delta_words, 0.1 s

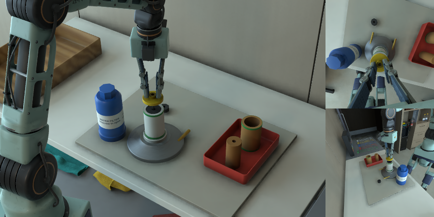R -63 905 1189, -1 100 -1, 100 1 -10, 21. Base. Camera 1116, -2 63 77, 100 4 0

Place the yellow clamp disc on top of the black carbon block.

R down 3 close 21 B500500500
